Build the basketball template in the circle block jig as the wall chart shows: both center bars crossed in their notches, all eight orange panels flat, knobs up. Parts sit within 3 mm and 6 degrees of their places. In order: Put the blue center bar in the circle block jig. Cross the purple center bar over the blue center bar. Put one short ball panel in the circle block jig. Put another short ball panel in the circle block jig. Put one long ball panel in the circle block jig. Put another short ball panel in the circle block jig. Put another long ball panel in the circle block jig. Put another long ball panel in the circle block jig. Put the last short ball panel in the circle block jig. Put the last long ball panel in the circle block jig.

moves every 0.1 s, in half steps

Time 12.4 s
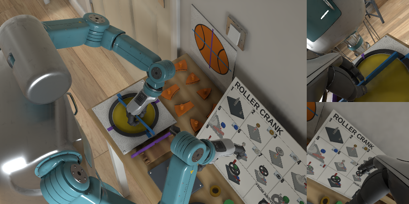C559 R531833404500600500592500538096t515488623i521606624m504606625e487840354 L469884469500600500575500567011t515466624i521441625m504440625e434830523

Lt500496500i500504500m500505500
Lt500496500i500504500m500505500
Li500504500m500505500
Lt500501500i500499500m500505500
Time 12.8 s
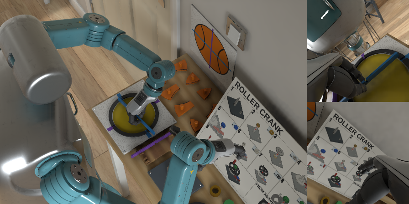C559 R531833404500600500592500538096t515488623i521606624m504606625e487840354 L469884469500600500575500567003t515463625i522446626m504445625e434830523

Lt500497499i499502499m500500499
Lt501491497i499505498m500501499
Lt501486495i499508497m500502498
hold
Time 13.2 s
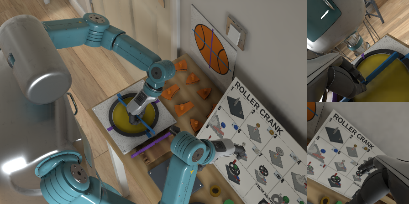C559 R531833404500600500592500538096t515488623i521606624m504606625e487840354 L469884469500600500575500567001t515462624i521446625m504446625e434830523

L500496500t501488496i499508497m501504498
L500494500
L498492504498504501500
L495494508498510504500m500504498
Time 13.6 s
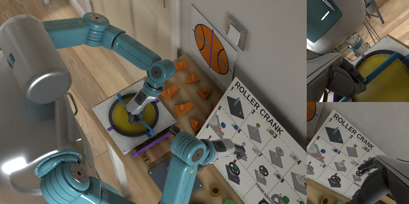C559 R531833404500600500592500538096t515488623i521606624m504606625e487840354 L469883469500600500575501566000t515461624i520446625m505446625e434830524

L492496510497514507500
L490498511495516508500
L492500510496514505500
L494500509498510504500
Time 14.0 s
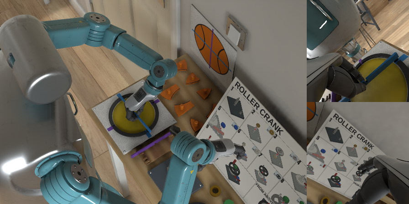C559 R531833404500600500592500538096t515488623i521606624m504606625e487840354 L467882471495600497582506558000t515461624i520446625m504446625e435830523

L496500505499506503500
L498500501
hold
hold
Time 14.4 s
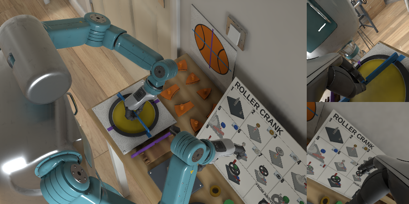C559 R531833404500600500592500538096t515488623i521606624m504606625e487840354 L467882472494600497583507555000t515461624i520446625m504446625e435829523

hold
L499504498503502501500
L498508497504504502500
L499510498503502501500
L500510500
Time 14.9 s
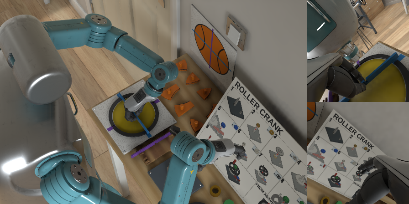C559 R531833404500600500592500538096t515488623i521606624m504606625e487840354 L466884471493600499584506554000t515461624i520446625m504446625e436830522

L500510500
L500510500
hold
L500502500
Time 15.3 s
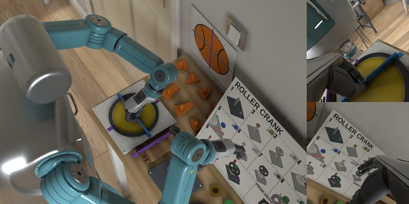C559 R531833404500600500592500538096t515488623i521606624m504606625e487840354 L466886471493600499584506554000t515461624i520446625m504446625e436830522

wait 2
Lt500495498i500504498m500502499
L500498500t499500500i500501500m500501500
Lt500501500i500499500m500499500
Lt500501500i500498500m500498500
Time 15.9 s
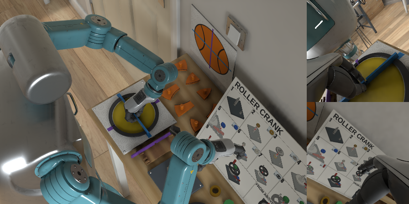C559 R531833404500600500592500538096t515488623i521606624m504606625e487840354 L466885471494600499584506554003t515463624i520445625m504445625e436830522

L500492500t500502500i500498500m500497500
L500486500t500502500i500497500m500497500
L502480499500498500500t500504500i500496500m500496500
L503478498500494500500t500502500i500495500m500496500
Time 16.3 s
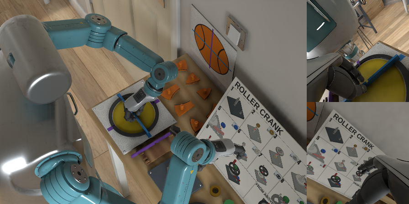C559 R531833404500600500592500538096t515488623i521606624m504606625e487840354 L466883471494600499583506555009t515465624i520442625m504442625e436830522

L511480491500480500500t500502500
L517488482502464499500
L523494473502446499500m500499500e486502512
L529498467501434497500i501500500
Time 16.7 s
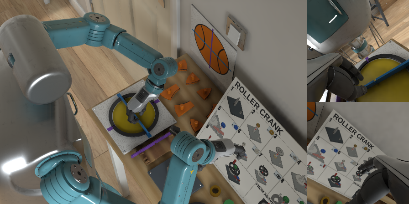C559 R531833404500600500592500538096t515488623i521606624m504606625e487840354 L470880468495600498568505573014t515467624i520438625m504439625e434830524

L535500463501424497500
L538502459502416496500
L539500458502412496500
L539500458502412496500
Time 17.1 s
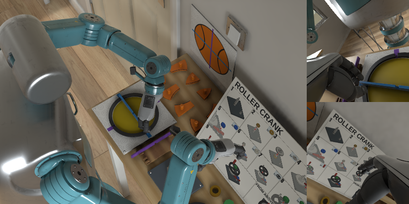C559 R531833404500600500592500538096t515488623i521606624m504606625e487840354 L478880459498600498516502599014t515467624i521439625m504438625e429833526

L539500458502416496500
L536502460502422496500
L529504464502432499500
L525506472502446499500
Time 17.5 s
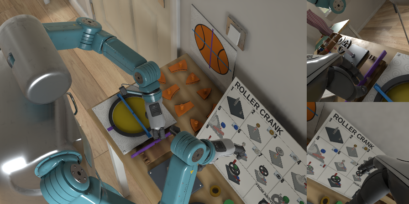C559 R531833404500600500592500538096t515488623i521606624m504606625e487840354 L485880451499600499461500592014t515467624i521439625m504438625e427837524

L517506482502464499500
L510504489501478497500
L504502495
hold
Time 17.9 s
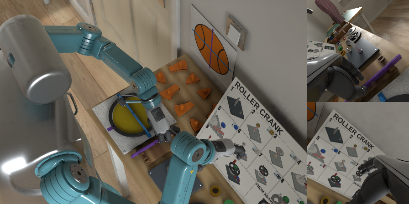C559 R531833404500600500592500538096t515488623i521606624m504606625e487840354 L487881449500600500444500583014t515467624i521439625m504438625e426840521

L500500500500500500500
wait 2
L500508500
L500518500
L500522500
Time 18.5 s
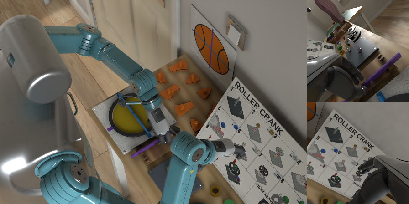C559 R531833404500600500592500538096t515488623i521606624m504606625e487840354 L488883449500600500444500583014t515467624i521439625m504438625e426840521

L500518500
L500512500
hold
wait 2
Lt500496500i500505500m500505500
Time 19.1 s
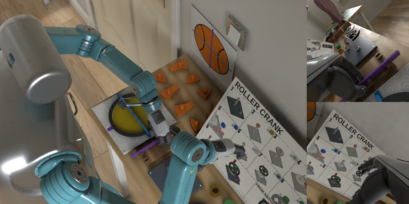C559 R531833404500600500592500538096t515488623i521606624m504606625e487840354 L488885449500600500444500583014t515467624i521439625m504438625e425841520

hold
Li500505500m500505500
Lt500497500i500505500m500505500
Lt500497500i500505500m500505500
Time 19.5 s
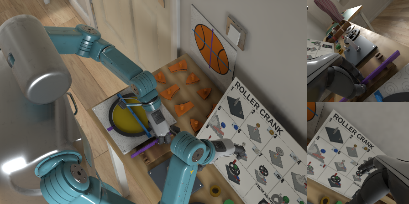C559 R531833404500600500592500538096t515488623i521606624m504606625e487840354 L488885449500600500444500583004t515463624i522444626m504444625e425841520

Lt500496500i500506500m500505500
L500500500t500498499i499503499m500501499
Lt501492497i499505497m500502498
Lt502488495i499508495m500503497
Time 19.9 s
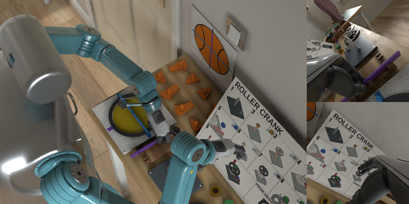C559 R531833404500600500592500538096t515488623i521606624m504606625e487840354 L488885448500600500444500583002t515463624i521447627m504446625e425841520

hold
L500496500t501488496i499509496m500505498
L500486500
L498476504
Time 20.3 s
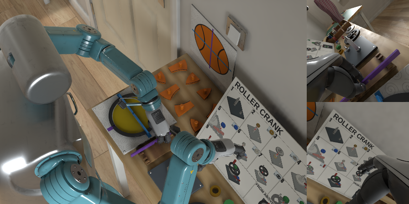C559 R531833404500600500592500538096t515488623i521606624m504606625e487840354 L488884449500600500444500583000t515461623i521446625m503446625e425841521

L493468512m501505498
L477470534497500499500
L452480569494500499500
L433494599493500497500
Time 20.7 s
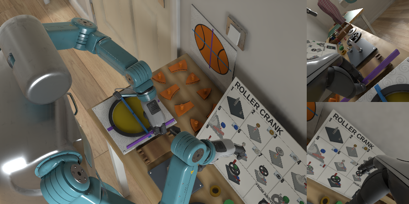C559 R531833403500600500592500538096t515488623i521606624m504606625e487840354 L483879456501600498444502583000t515461624i521446625m504446625e420838528

L425506611493500497500
L436510596494500499500
L454510566496500501500
L475508535497502499500
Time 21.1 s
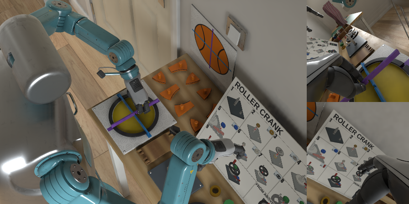C559 R531833404500600500592500538096t515488623i521606624m504606625e487840354 L470880475503600494444507583000t515461624i521446625m504446625e399832542

hold
hold
hold
hold
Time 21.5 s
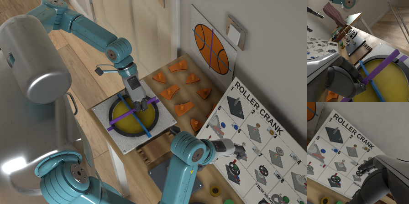C559 R531833404500600500592500538096t515488623i521606624m504606625e487840354 L469880477503600494445507583000t515461624i521446625m504446625e398831543

L500500500503500501500
L501504497510500501500
L501506494514500500500
L499510496512500500500e512500497
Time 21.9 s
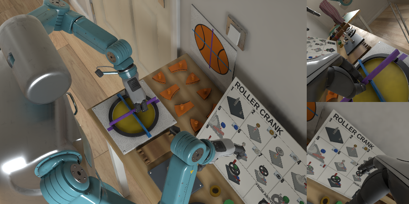C559 R531833404500600500592500538096t515488623i521606624m504606625e487840354 L469881477503600499445502583000t515461624i521446625m504446625e399831542

L499510498
L500510500
L500512500
L500512500
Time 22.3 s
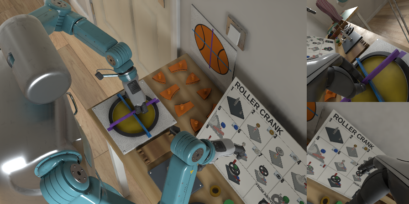C559 R531833404500600500592500538096t515488623i521606624m504606625e487840354 L469883477503600502445500583000t515461624i521446625m504446625e400831542

L500512500
L500512500
hold
L500502500
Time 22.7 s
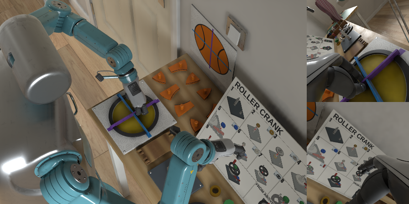C559 R531833404500600500592500538096t515488623i521606624m504606625e487840354 L469886477503600502445500583000t515461624i521446625m504446625e400832541

hold
hold
L500500500t501494499i500505499m500503499
Lt500501500i500501500m500501500
L500498500i500499500m500499500
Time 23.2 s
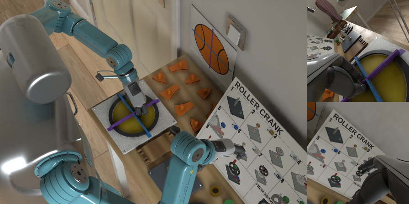C559 R531833404500600500592500538096t515488623i521606624m504606625e487840354 L469885477503600502445500583002t515463624i521446626m504446626e400832541

L500498500t500501500i500498500m500498500
L500492500t500501500i500497500m500497500
L501486502t500502500i500497500m500497500
L504480502t500505500i500495500m500495500
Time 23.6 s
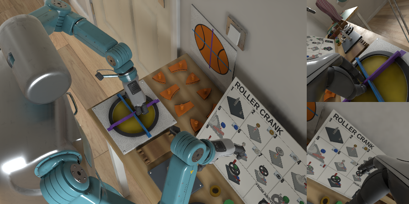C559 R531833404500600500592500538096t515488623i521606624m504606625e487840354 L469883477503600502445500583007t515465624i521443626m504442626e400832542

L510476508500498500500t500503500
L529480522500494500500m500497500
L550488537500490500500i500498500
L574494552499484503500
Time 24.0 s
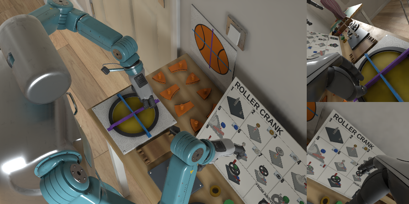C559 R531833404500600500592500538096t515488623i521606624m504606625e487840354 L476880482503600502440500580014t515467624i521439626m504439625e402830542

L589498564499482503500
L602498572498480501500
L607500576498478501500
L605500577500478500500
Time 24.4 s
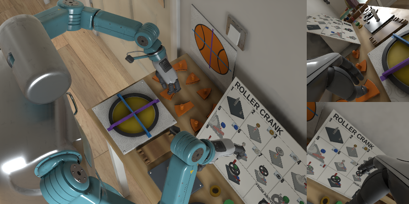C559 R531833404500600500592500538096t515488623i521606624m504606625e487840354 L498880498500600500429500570014t515467624i521438626m504439626e413829539

L601500575500478500500
L589500564500480500500
L574502552500484500500
L550502537502490499500
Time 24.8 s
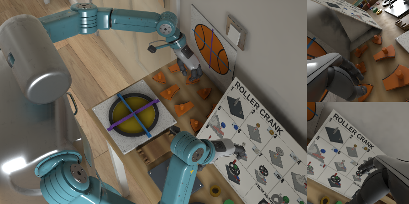C559 R531833404500600500592500538096t515488623i521606624m504606625e487840354 L515880510499600499421500561014t515467624i521438626m504439626e426827533

L528502520502494499500
L511502510
hold
hold
hold
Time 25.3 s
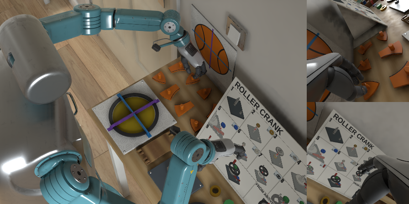C559 R531833404500600500592500538096t515488623i521606624m504606625e487840354 L517880512500600500420500560014t515467624i521438626m504439626e429826532

L502510499
L501518497
L501524497
L500522500
